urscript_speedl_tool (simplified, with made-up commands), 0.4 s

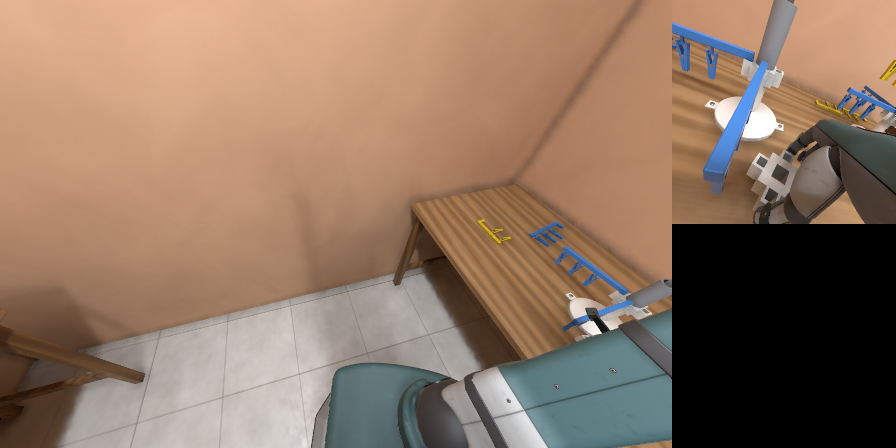R 683 664 165, 3 96 26, 100 0 -10, 45, tips 15 6 125, 15 88 126, 7 44 64. Base. Head 8 46. Camera 719, 0 72 69, 100 0 0

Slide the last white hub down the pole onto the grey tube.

speedl(in_tool([-0.065, 0.001, -0.225, -0.22, 0.20, 0.39]), a=5)
rq_move(175)
set_thumb([0.000, 0.000, 0.000])
set_index([0.000, 0.000, 0.000])
set_middle([0.000, 0.000, 0.000])
set_base([0.000, 0.000, 0.000])
set_head([0.00, 0.00])
